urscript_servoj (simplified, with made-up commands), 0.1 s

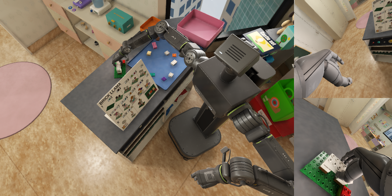R joints 33 88 -62 71 101 -24 0, 435 -651 67, 2 2 -100, 94 -35 2, 25, tips 13 20 104, 19 58 105, 4 57 105, -8 36 47, -18 35 43. L joints 134 90 -102 134 94 -81 31, 381 299 361, 0 0 -100, -97 26 0, 30, tips 13 -10 104, 12 -69 105, 5 -37 63, -8 -34 55, -17 -32 50. Torso joints 719. Base. Camera 555 240 1157, -16 -42 -89, -89 45 -6
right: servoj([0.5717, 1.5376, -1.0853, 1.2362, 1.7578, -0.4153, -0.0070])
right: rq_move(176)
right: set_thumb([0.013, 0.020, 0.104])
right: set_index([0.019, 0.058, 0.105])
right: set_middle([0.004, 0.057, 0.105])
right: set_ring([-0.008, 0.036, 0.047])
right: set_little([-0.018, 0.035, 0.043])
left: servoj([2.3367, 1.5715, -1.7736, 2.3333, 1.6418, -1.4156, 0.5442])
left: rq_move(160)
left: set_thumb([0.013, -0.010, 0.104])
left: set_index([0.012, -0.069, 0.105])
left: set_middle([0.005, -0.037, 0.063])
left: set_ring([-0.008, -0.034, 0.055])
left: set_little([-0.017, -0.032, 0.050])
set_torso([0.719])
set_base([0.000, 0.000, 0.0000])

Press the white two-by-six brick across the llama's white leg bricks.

right: servoj([0.5701, 1.5330, -1.0870, 1.2331, 1.7465, -0.4128, 0.0091])
right: rq_move(223)
right: set_thumb([0.016, 0.059, 0.085])
right: set_index([0.017, 0.037, 0.097])
right: set_middle([0.004, 0.039, 0.097])
right: set_ring([-0.009, 0.036, 0.047])
left: rq_move(159)
left: set_thumb([0.012, -0.010, 0.105])
left: set_ring([-0.008, -0.034, 0.054])
set_base([0.000, 0.000, 0.0005])
